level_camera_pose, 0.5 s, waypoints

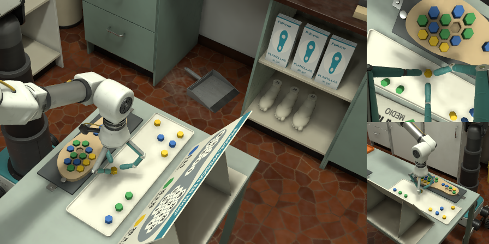R -102 1138 827, -2 100 -4, 53 5 85, 32, tips 0 -22 167, 19 11 168, -19 11 168. Camera 1143, 7 74 67, 100 -9 0
R474784457498600496553505585032t500500500i500500500m500500500

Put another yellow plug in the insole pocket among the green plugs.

R474788457498600496553505585013t500510500i491495500m509495500
